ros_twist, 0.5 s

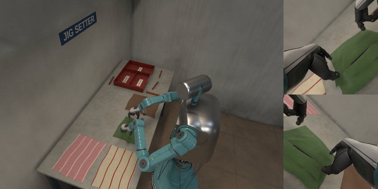R 505 -84 66, -1 5 -100, 100 6 0, 33, tips 15 13 125, 15 80 125, 6 43 74. L 502 91 67, -1 -5 -100, -100 4 1, 34, tips 15 -13 124, 15 -80 125, 6 -44 74. Base. Camera 168 943 1292, 20 -73 -66, -95 -31 6

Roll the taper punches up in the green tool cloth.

right_twist: {linear: {x: -0.021, y: 0.013, z: -0.004}, angular: {x: 0.13, y: 0.01, z: -0.02}}
right_gripper: {position: 0.038}
right_thumb: {thumb_x: 0.001, thumb_y: -0.007, thumb_z: 0.000}
right_index: {index_x: 0.000, index_y: 0.008, index_z: 0.000}
right_middle: {middle_x: 0.000, middle_y: 0.000, middle_z: 0.000}
left_twist: {linear: {x: -0.020, y: -0.030, z: -0.004}, angular: {x: -0.13, y: 0.00, z: 0.06}}
left_gripper: {position: 0.038}
left_thumb: {thumb_x: -0.001, thumb_y: 0.006, thumb_z: 0.000}
left_index: {index_x: 0.000, index_y: -0.007, index_z: 0.000}
left_middle: {middle_x: 0.000, middle_y: 0.000, middle_z: 0.000}
cmd_vel: {linear: {x: 0.000, y: 0.000}, angular: {z: 0.000}}
